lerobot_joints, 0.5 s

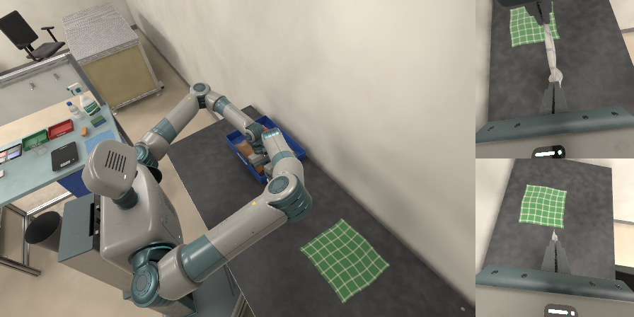R joints 111 1 -115 87 103 -95 -21, 601 -33 247, 8 -47 -88, -98 -18 1, 2. L joints 94 44 -103 113 96 -52 -15, 577 98 174, 8 -47 -88, -99 -17 0, 2. Torso joints 751. Base. Camera 320 -497 1150, 12 63 -77, 93 -35 -13
{"right_j1.pos": 111.0, "right_j2.pos": 0.8, "right_j3.pos": -114.6, "right_j4.pos": 87.3, "right_j5.pos": 103.1, "right_j6.pos": -95.2, "right_j7.pos": -21.3, "right_grip.pos": 2, "left_j1.pos": 94.4, "left_j2.pos": 44.2, "left_j3.pos": -103.0, "left_j4.pos": 112.9, "left_j5.pos": 96.3, "left_j6.pos": -51.7, "left_j7.pos": -14.9, "left_grip.pos": 2, "t1.pos": 751.1, "forward.pos": 0.0, "left.pos": 0.0, "turn_left.pos": 0.0}

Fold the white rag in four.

{"right_j1.pos": 105.2, "right_j2.pos": 3.7, "right_j3.pos": -112.0, "right_j4.pos": 80.0, "right_j5.pos": 99.3, "right_j6.pos": -90.5, "right_j7.pos": -28.1, "right_grip.pos": 0, "left_j1.pos": 95.4, "left_j2.pos": 38.3, "left_j3.pos": -104.2, "left_j4.pos": 102.6, "left_j5.pos": 98.2, "left_j6.pos": -59.3, "left_j7.pos": -18.8, "left_grip.pos": 0, "t1.pos": 751.1, "forward.pos": 0.0, "left.pos": 0.0, "turn_left.pos": 0.0}
